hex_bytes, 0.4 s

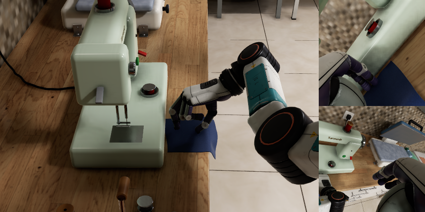R 256 243 855, 0 100 0, -65 0 76, 93, tips 15 -10 122, 21 103 119, 4 105 123, -13 105 119, -28 101 98. L 48 683 905, -27 94 -19, 96 26 -9, 36, tips 14 -24 120, 24 -75 123, 6 -75 123, -9 -32 79, -18 -32 71. Camera 704, -2 57 82, 100 3 0

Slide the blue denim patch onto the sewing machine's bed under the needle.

8008008008008008000008008008008008008008008008008008008008008008007FA81482170E7FE81098D8037F780580680B7FF8068097FE8008007FC8098037FB
